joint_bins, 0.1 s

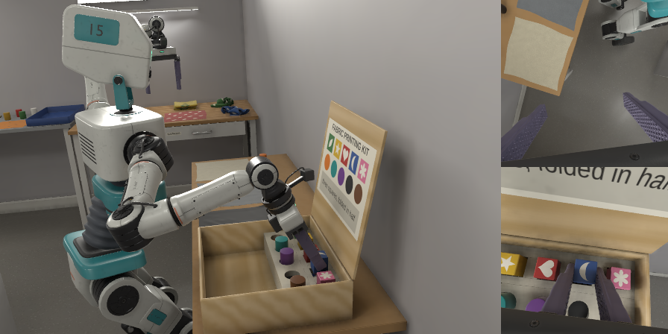R joints 110 127 -90 107 -100 81 5, 253 -680 97, 41 -22 -88, -46 -89 0, 33. L joints 167 49 -138 82 -49 115 -68, 363 380 378, -1 0 -100, -100 0 1, 128. Torso joints 269. Base. Camera -351 -1337 642, 52 79 -33, 82 -56 -5

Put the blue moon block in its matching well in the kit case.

128 128 127 128 128 127 128 55 128 128 128 128 128 128 128 255 128 128 128 128
